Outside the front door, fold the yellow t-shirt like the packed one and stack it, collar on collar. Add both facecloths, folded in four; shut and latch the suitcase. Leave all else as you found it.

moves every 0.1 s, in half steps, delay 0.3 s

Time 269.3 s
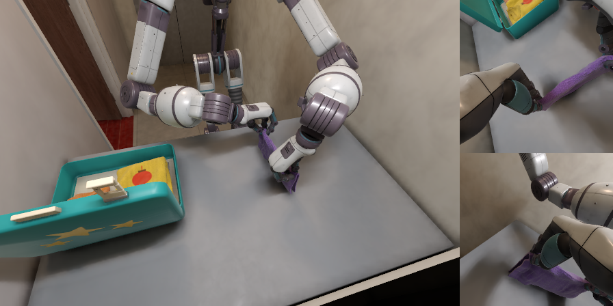C550 R537639398538592513587460529000t520543654i531561654m505561654e406632439 L552641349541590513586457529000t521455655i529436655m506437654e604595442

R478526494500500504500 L478526492500500498500
R476526494498500506500 L477526492
R477524492 L477522492500500498500
R478524492500500504500 L478522492
R480524495500500504500 L478522492
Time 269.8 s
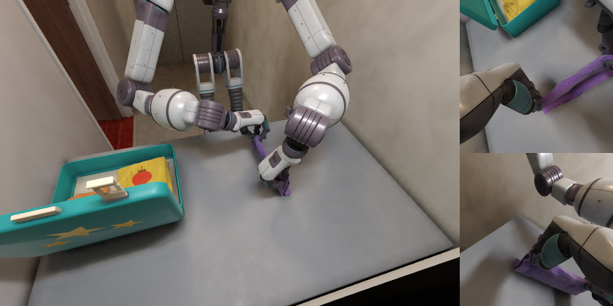C550 R530646395535593512588464530000t520543654i531561654m505561654e402631442 L546648347543589514585455528000t521455655i529436655m506437654e598597440

R480522495498500504500 L480522495
R480520495498500504500 L480520495
R480518495500500504500 L480520493
R482518495500500504500 L480520493
R482518495498500504500 L482518495
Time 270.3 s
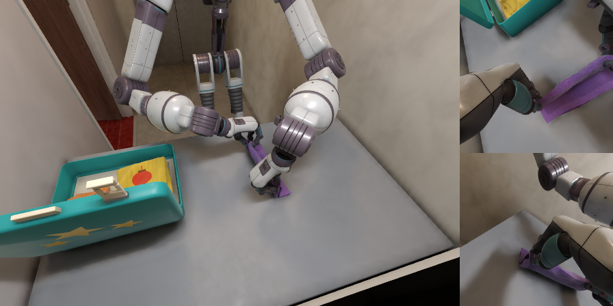C550 R524652394531595510590467530000t520543654i531561654m505561654e399630443 L540654345543589515584454528000t521455655i529436655m506437654e592598438

R482518495498500504500 L482516495
R484516495 L482516495
R484514495500500502500 L484516495
R484514495 L486514495
R484512495 L484512495
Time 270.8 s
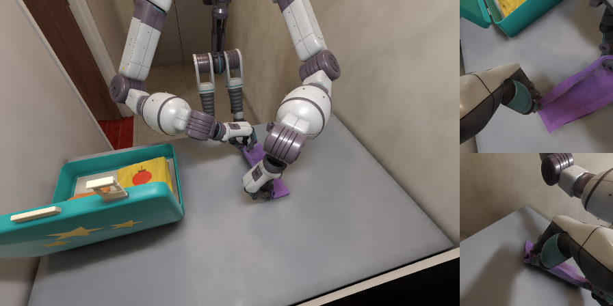C550 R519658392528596509591471530000t520543654i531561654m505561654e395629444 L534659343543589514584454528000t521455655i529436655m506437654e587600436

R484512497 L484510495
R486510495 L488510495
R490508495 L490508497
hold
R498500500 L498502498
